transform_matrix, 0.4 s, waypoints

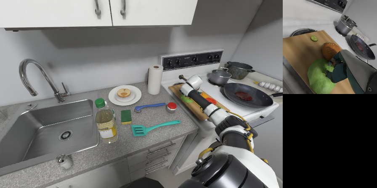R 388 -719 36, 9 -2 -100, 9 -100 3, 7, tips 16 31 123, 16 63 124, 7 44 71, -10 40 62, -21 39 56. Base. Head -33 37. Camera 76 -48 552, 65 -43 -62, -54 -84 2
matrix: 0.992 0.090 0.091 0.388 0.093 -0.995 -0.021 -0.719 0.088 0.029 -0.996 0.036; gripper: 0.007; thumb: 0.016 0.031 0.123; index: 0.016 0.063 0.124; middle: 0.007 0.044 0.071; ring: -0.010 0.040 0.062; little: -0.021 0.039 0.056
base: 0.000 0.000 0.000
head: -0.576 0.646

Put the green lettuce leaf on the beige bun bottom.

matrix: 0.993 0.086 0.084 0.387 0.086 -0.996 0.007 -0.724 0.084 0.000 -0.996 0.022; gripper: 0.033; thumb: 0.015 0.012 0.125; index: 0.015 0.080 0.126; middle: 0.007 0.044 0.075; ring: -0.010 0.040 0.066; little: -0.021 0.039 0.059
